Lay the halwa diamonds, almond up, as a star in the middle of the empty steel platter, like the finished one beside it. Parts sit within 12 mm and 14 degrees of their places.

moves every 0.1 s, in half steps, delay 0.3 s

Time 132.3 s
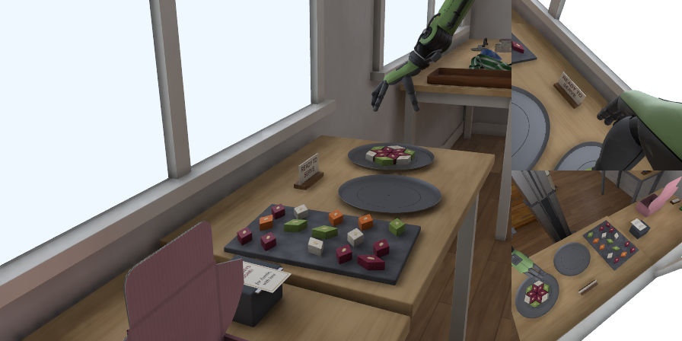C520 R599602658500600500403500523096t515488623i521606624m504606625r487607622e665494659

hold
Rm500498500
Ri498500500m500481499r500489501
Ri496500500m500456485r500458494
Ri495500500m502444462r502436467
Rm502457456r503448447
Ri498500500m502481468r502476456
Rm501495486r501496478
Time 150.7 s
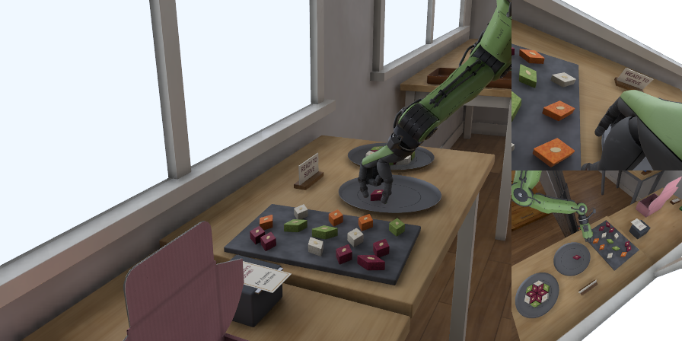C520 R566635568498600492437505578027t515518624i515575625m507543574r490540566e641557593

R464500429502460496500
R464500429504460497500
R463502430504460500500
R461502429504460502500
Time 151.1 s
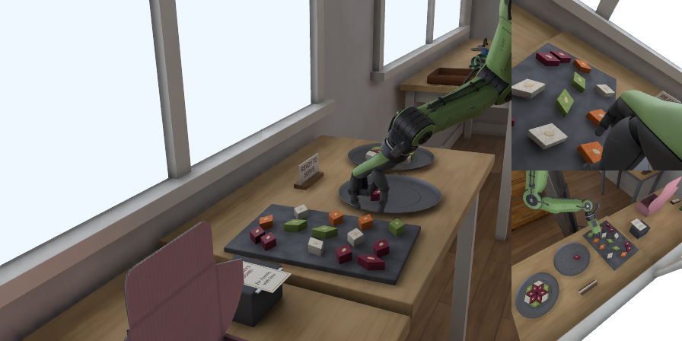C520 R559634553504600493418507556027t515518624i515575625m507543574r490540566e641569582

R462502432505460503500
R461500434507460504500
R461504436506460505500
R463506439506462505500
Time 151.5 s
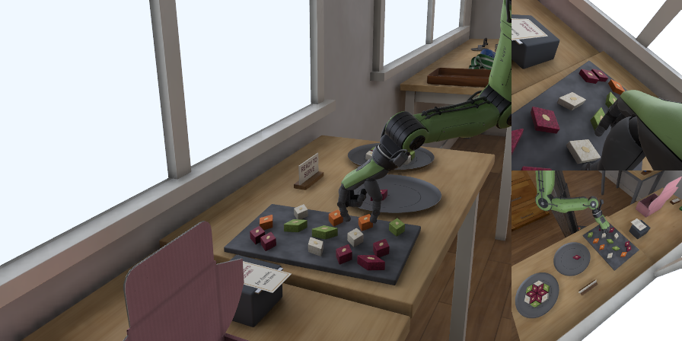C520 R551635539505600497405506531027t515518624i515575625m507543574r490540566e639580569

R469508446506468505500
R474508458506474505500
R486508475503484504500
hold
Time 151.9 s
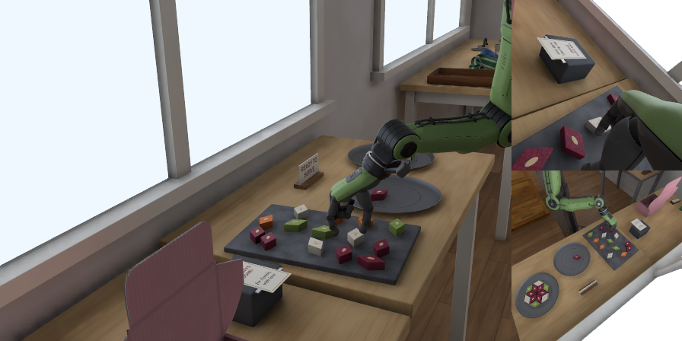C520 R542636525502600504400501502027t515518624i515575625m507543574r490540566e634588553

hold
R502500501500500500500
R500504500
R500524500498500499500
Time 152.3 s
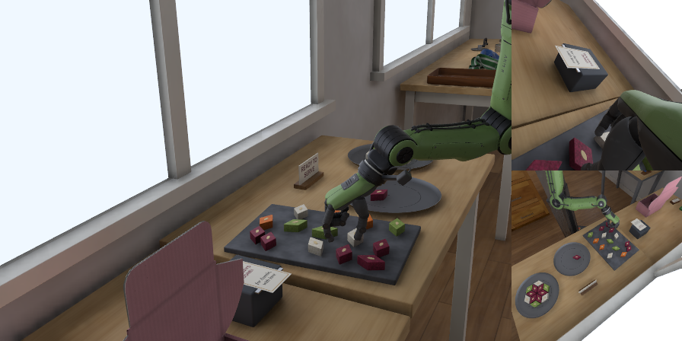C520 R540637522500600505400500495027t515518624i515575625m507543574r490540566e633590550

R502544501t500505500i500497500
R502544501t500506500i500496500
R502532501497500501500
R500516500t500504500i500496500
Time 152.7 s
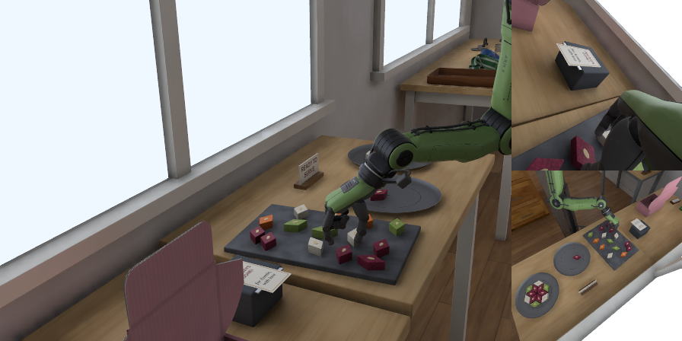C520 R540640522500600505400500495026t515518624i515575625m507543574r490540566e633590550

R502506501500500500500t500504500i500496500
hold
Rt500501500i500501500
Rt500503499i500497499r500500499
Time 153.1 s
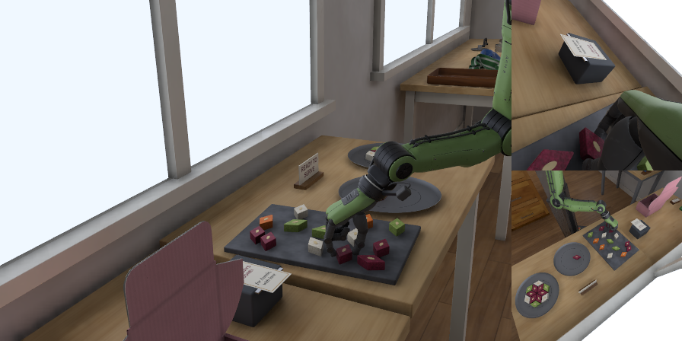C520 R541646522500600504400500495017t515525624i515570625m507543574r490540566e634590548

Rt501505499i501495499m500500497r500500497
R500496500i501494499
R499476502502500501500m500500497r500500497
R500454509503500504500m500500497r500500497
R505448538504498515500t500505499m500500497
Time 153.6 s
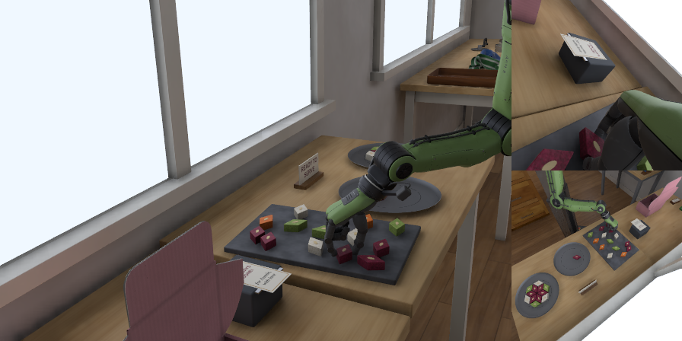C520 R541646522500600504400500495016t515526624i515570625m507543572r490540564e634590548

R512454571503494526500m500500497r500501498
R518472585501488530500
R523488583497482523500
R531500578496478516500m500501499r500501499
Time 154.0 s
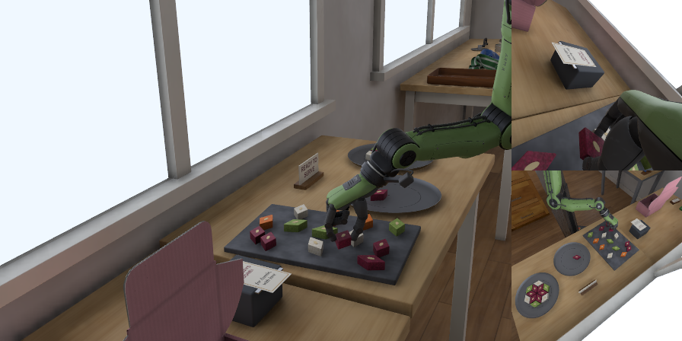C520 R541637527493600506400493494016t515526624i516569625m507544568r490540561e635588554

R535500573493476510500
R540500571492474503500
R542500572491472496500
R543500575490472488500
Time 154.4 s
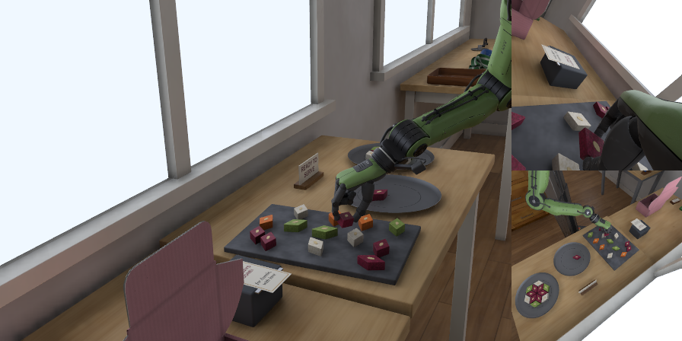C520 R547635546477597500405477479016t515526624i516569625m507544567r490542559e641567585

R539500578490472484500
R537500583490474479500
R536500589490476479500
R537500597489480481500
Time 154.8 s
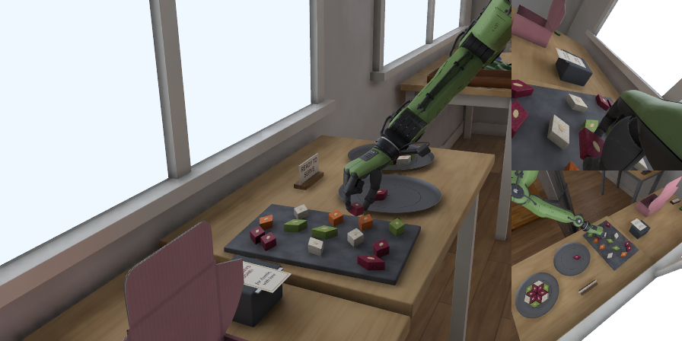C520 R554635559483598491409480464016t515526624i516569625m507544566r490542559e636549599

R541500601490486484500
R548500600493492487500
R557504596496494491500
R566510587501498494500
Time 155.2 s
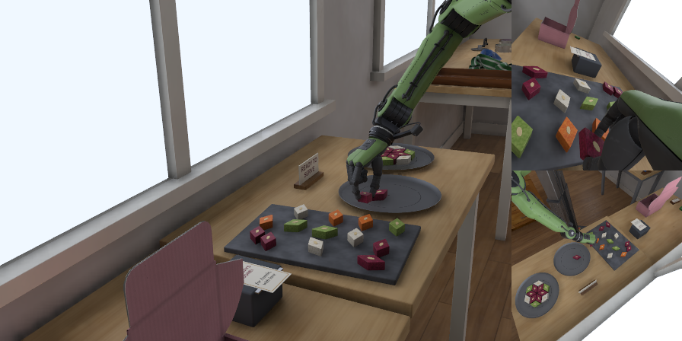C520 R562635578498598482413489451016t515526624i516569625m507544566r490542559e625532606

R573518574507502495500
R569522554510502494500
R560522537513502493500
R535514520
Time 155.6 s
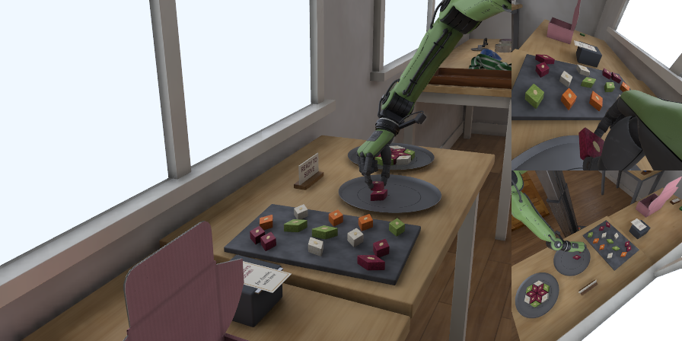C520 R577637599505598481414495449016t515526624i516569625m507544566r490542559e627530606

R513506506
hold
hold
hold
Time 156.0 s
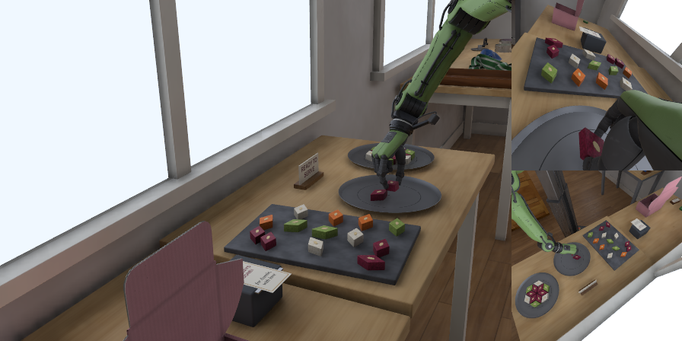C520 R585640605508599486414500450016t515526624i516569625m507544566r490542559e630530606

R502522496513502506500
R503544495524502514500
R504544493524502514500
R503528495515500510500t501504499i500497499
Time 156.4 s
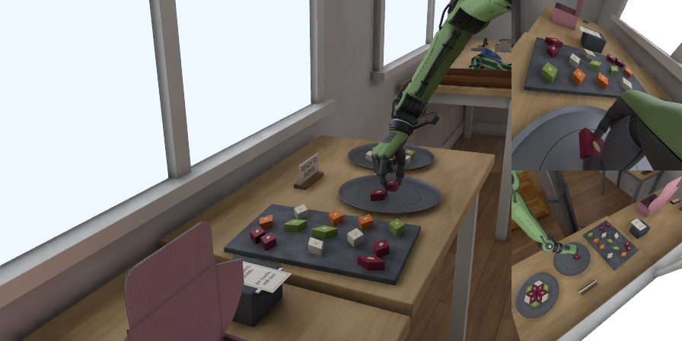C520 R585640605508599487414500450016t515526624i516569625m507544566r490542559e630530606

R501514498509500504500t500501500i500499500
Rt500499500i500501500
Rt500498500i500501500
hold
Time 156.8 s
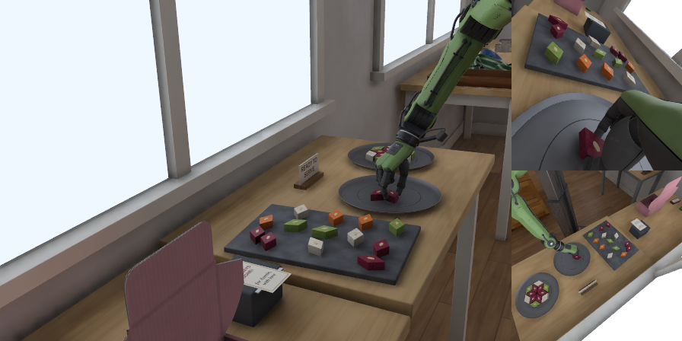C520 R585648604499600501413500450016t515526624i515570625m507544566r490542559e636536604

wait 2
R499480502489500495500
R493460501479498489500t500494500i500504500m500499503r500499503
R465450485475494492500m500499505r500499504
R438450463479490498500i500504500m500500505r500499505
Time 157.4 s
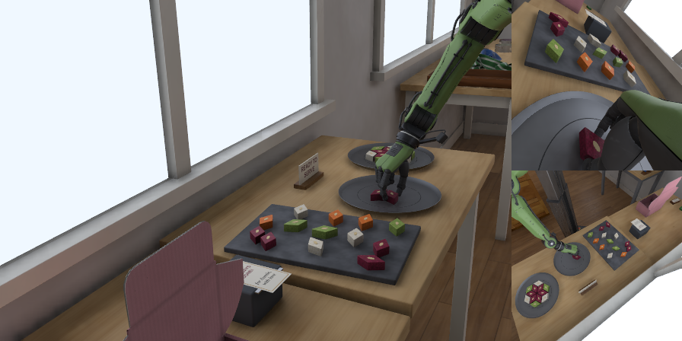C520 R585648604499600502413500450019t515524624i515571625m507544566r490542559e637537604

R427458437483488503500m500500504
R434468418488488505500m500500503r500499503
R444480401496490507500
R457488394503494508500
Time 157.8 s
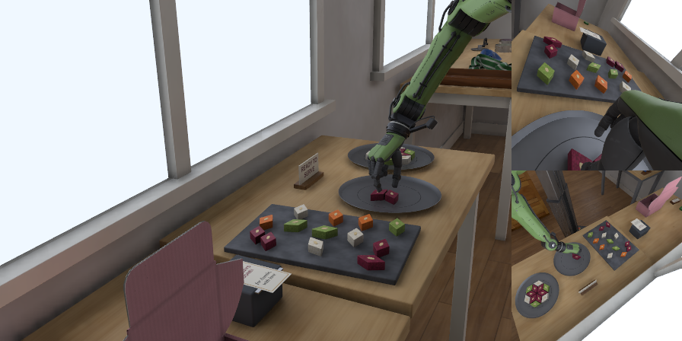C520 R579640600504599487415496447025t515519624i515575625m507543571r490541563e628531606

R473496388508500511500
R484498389511504514500
R490498390513508520500
R493498398515510523500
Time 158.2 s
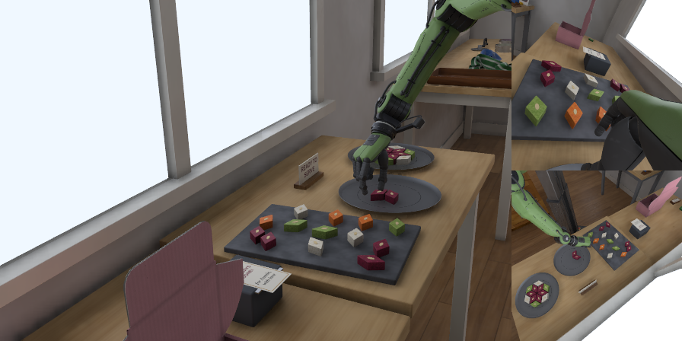C520 R567635581501599484419491442026t515518624i515575625m507543574r490540566e622529607

R491498411514512525500
R484500420513514524500
R478502427513514520500
R476502428513514515500
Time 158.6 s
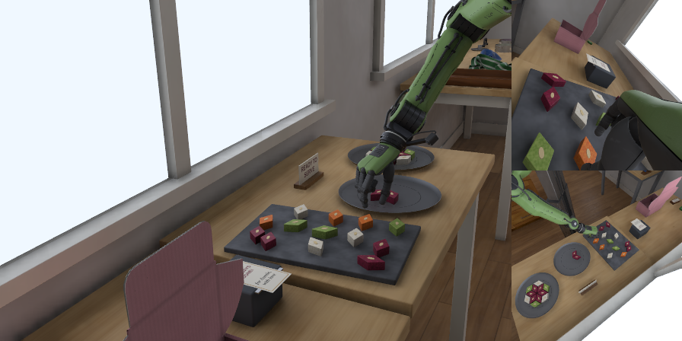C520 R564635559488599493418486445026t515518624i515575625m507543574r490540566e631538604

R474500427513514511500
R472500426513512504500
R475500425514510498500
R478500424513506491500
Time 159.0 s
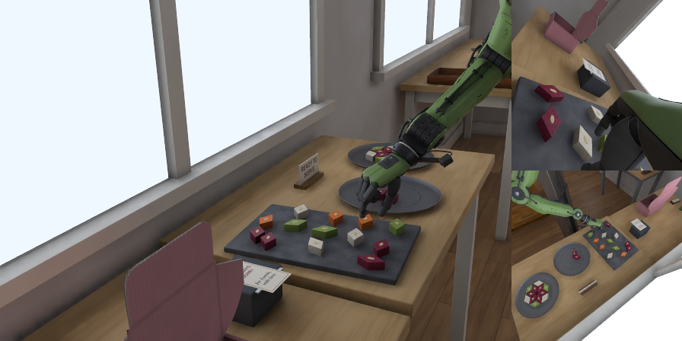C520 R559635544474596504415479451026t515518624i515575625m507543574r490540566e647559590

R484502420512502486500
R490504417510498480500
R497508420506496479500
R499510430503494481500
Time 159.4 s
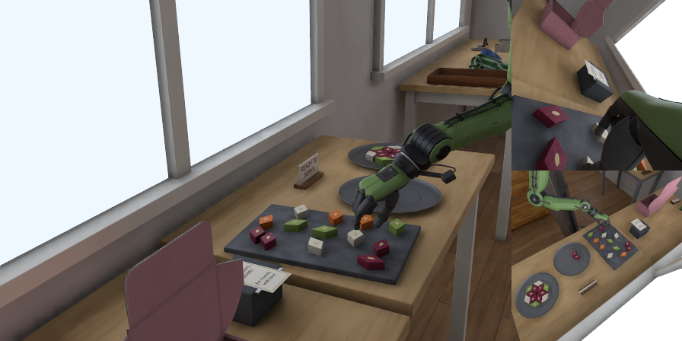C520 R554634529474595516412484456026t515518624i515575625m507543574r490540566e651579567

R501510458502494487500
R502504483
hold
hold
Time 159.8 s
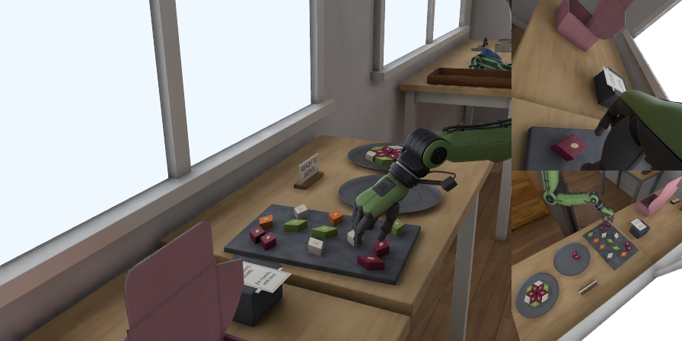C520 R553636514487597521411498454026t515518624i515575625m507543574r490540566e648589543

R499524502
R497546505498502499500t500504500i500497500
R497548505t500505500i500496500
R498532504
